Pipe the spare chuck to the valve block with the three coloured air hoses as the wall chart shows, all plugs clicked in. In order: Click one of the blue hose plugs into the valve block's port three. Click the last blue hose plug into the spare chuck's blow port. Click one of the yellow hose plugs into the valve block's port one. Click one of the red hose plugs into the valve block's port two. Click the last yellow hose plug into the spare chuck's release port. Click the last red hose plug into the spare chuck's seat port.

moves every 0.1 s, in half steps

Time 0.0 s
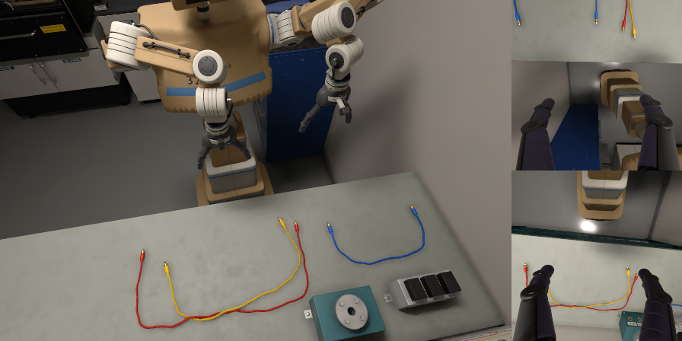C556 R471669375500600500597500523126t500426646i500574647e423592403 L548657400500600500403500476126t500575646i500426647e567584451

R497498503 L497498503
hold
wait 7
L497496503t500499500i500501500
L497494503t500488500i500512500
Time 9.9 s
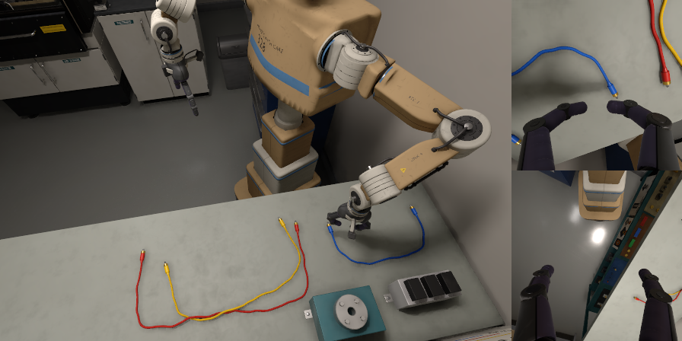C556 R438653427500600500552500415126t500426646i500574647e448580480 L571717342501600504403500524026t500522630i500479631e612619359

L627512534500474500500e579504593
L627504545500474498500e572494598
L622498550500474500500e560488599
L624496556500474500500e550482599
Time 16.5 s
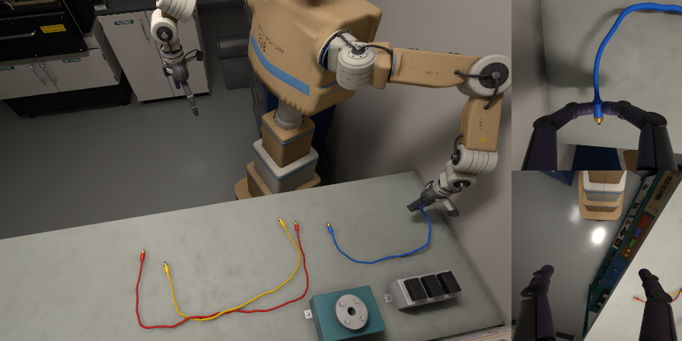C556 R438653427500600500552500415126t500426646i500574647e448580480 L635722361498600505408500461007t500513629i500490629e632609393

L472468478500414500500e501508506
L470472476500408500500e504510507
L467478475500408500500e503516503
L465484471500408502500e499524496
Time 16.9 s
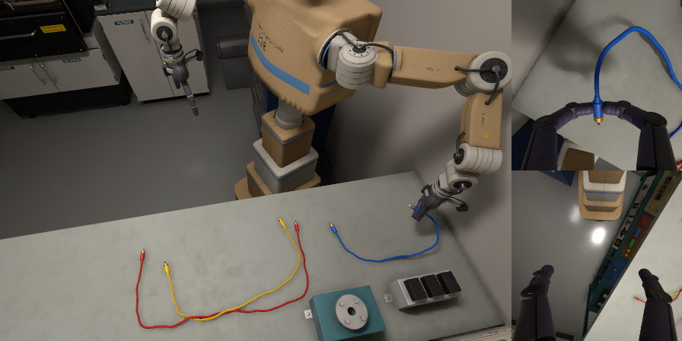C556 R438653427500600500552500415126t500426646i500574647e448580480 L629716356496600503449500414007t500513628i500490629e633610395

L462488470500408500500e499514488
L463490472500408500500e498510484
L461496472500408500500
L463498472500406502500
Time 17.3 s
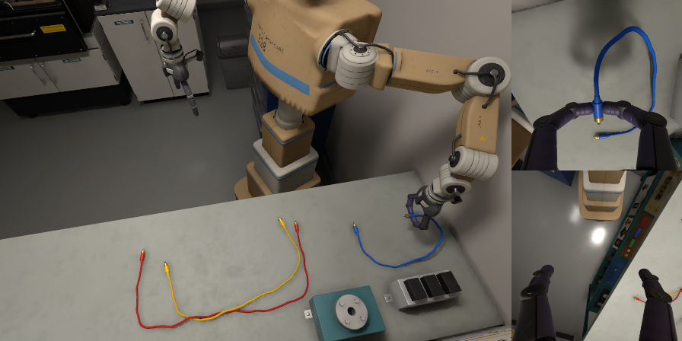C556 R438653427500600500552500415126t500426646i500574647e448580480 L621715349495600500512500401007t500513628i500490629e632614393

L463500472498408500500
L463498472498408500500
L461498472500408500500e491536479
L461500472500408502500
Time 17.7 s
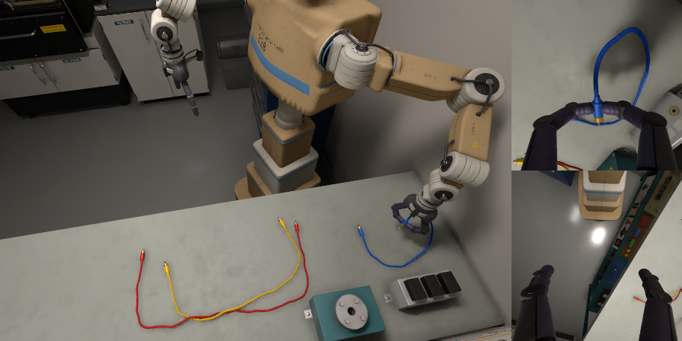C556 R438653427500600500552500415126t500426646i500574647e448580480 L613715343496600496570500428007t500513628i500490629e631620390

L462500470500408500500e486518464
L464500469500408500500e484506458
L465500471500414500500e482510459
L467500473500424500500
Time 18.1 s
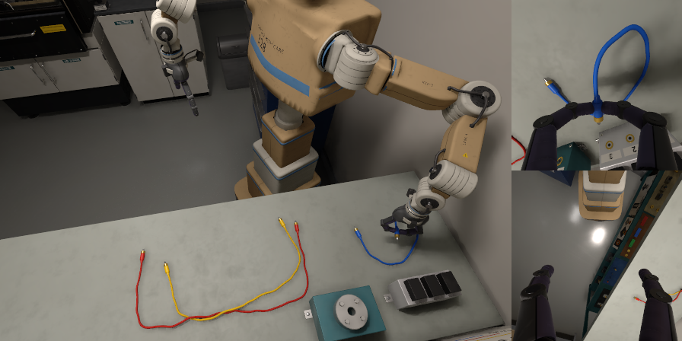C556 R438653427500600500552500415126t500426646i500574647e449580480 L606716336499600494599500483007t500513628i500490629e628623383

L470500468498440500500
L472502467498460500500e474496451
L477502470500480500500
L485502481
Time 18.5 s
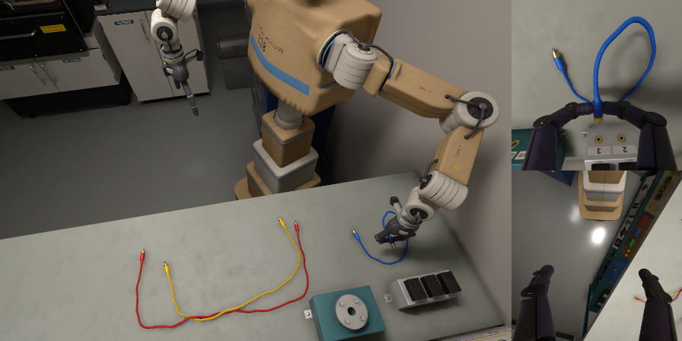C556 R438653427500600500552500415126t500426646i500574647e448580480 L600717329501600494599500515007t500513628i500490629e624623374

L491500490
L498496499498500500500
hold
hold
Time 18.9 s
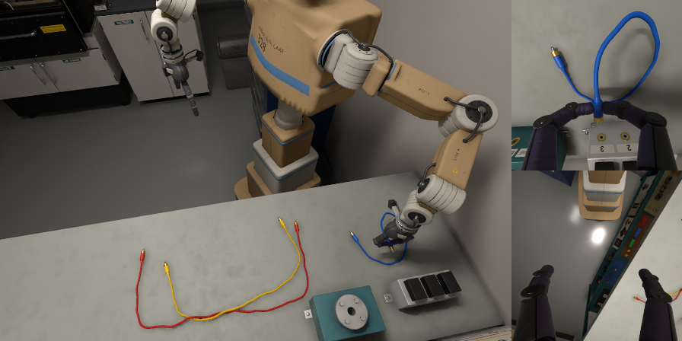C556 R438653427500600500552500415126t500426646i500574647e448580480 L599718327501600494599500515007t500513628i500490629e623623373

hold
hold
hold
hold
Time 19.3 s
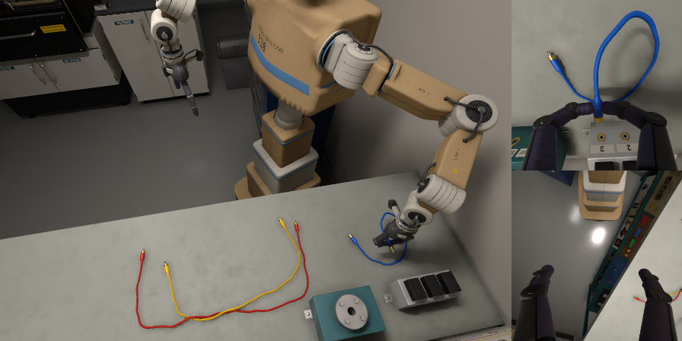C556 R438653427500600500552500415126t500426646i500574647e448580480 L599718327501600494599500515007t500513628i500490629e623623373

hold
hold
hold
hold
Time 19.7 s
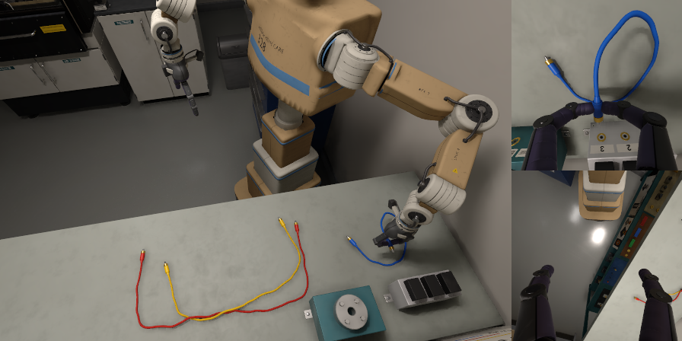C556 R438653427500600500552500415126t500426646i500574647e448580480 L599718327501600494599500515007t500513628i500490629e623623373

hold
hold
hold
hold
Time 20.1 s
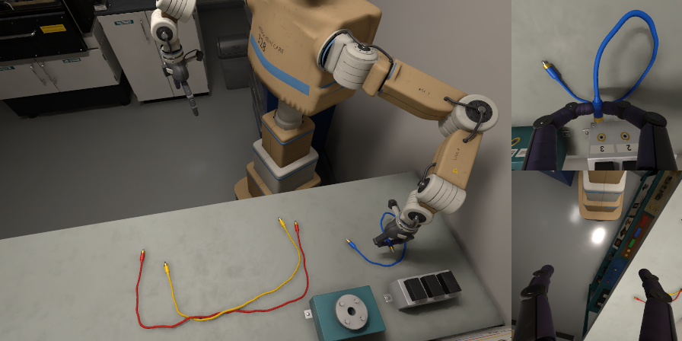C556 R438653427500600500552500415126t500426646i500574647e448580480 L599718327501600494599500515007t500513628i500490629e623623373

hold
hold
hold
L505508487
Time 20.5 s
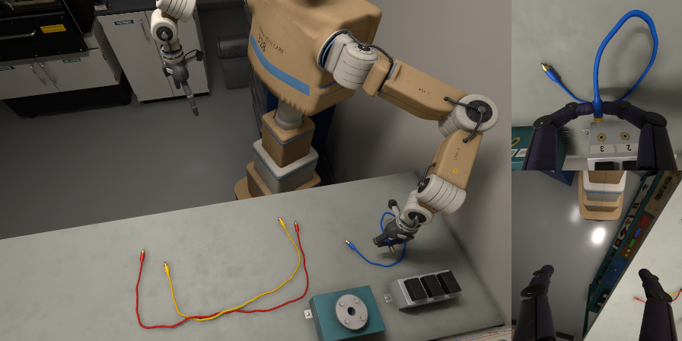C556 R438653427500600500552500415126t500426646i500574647e448580480 L599718327501600494599500515007t500513628i500490629e623623373

L509520467
L511530450502498500500
L510532446
L510524457
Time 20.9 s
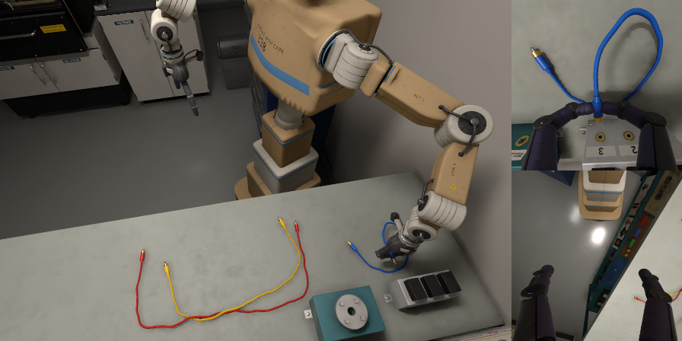C556 R438653427500600500552500415126t500426646i500574647e448580480 L601724318501600495599500516007t500513628i500490629e616624364

L508514472
L505504487
hold
hold
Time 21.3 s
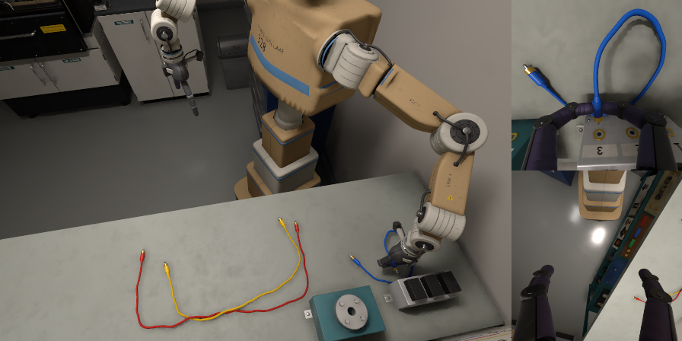C556 R438653427500600500552500415126t500426646i500574647e448580480 L602726314501600495599500516006t500513628i500490629e613624361

hold
hold
L501496498496500499500
L502496489492500500500
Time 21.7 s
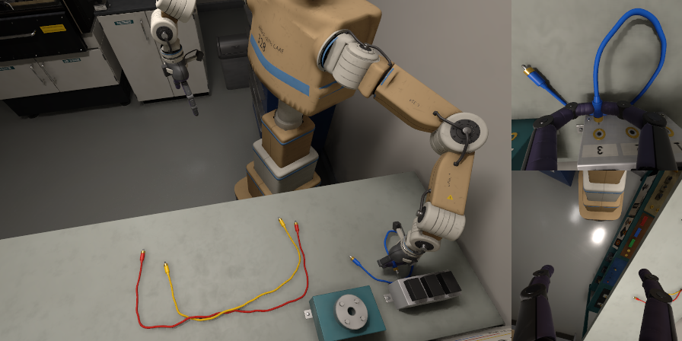C556 R438653427500600500552500415126t500426646i500574647e448580480 L602726313501600494599500516006t500513628i500490629e613624361

L503496487492502500500
L505496487492502500500
L504496489
L504496491498500499500
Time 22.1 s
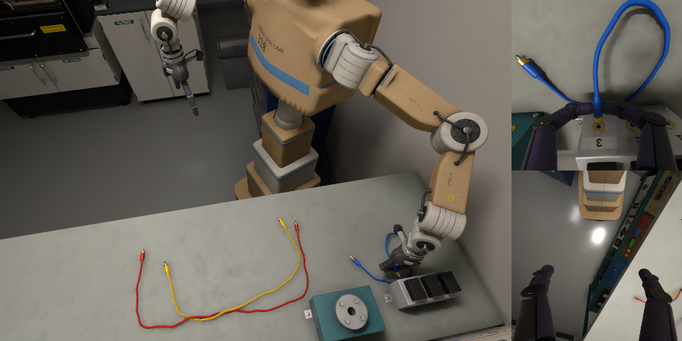C556 R438653427500600500552500415126t500426646i500574647e448580480 L603726310501599489599500515006t500513628i500490629e613625361

L502494491
L503494493
L501496494
L503496493
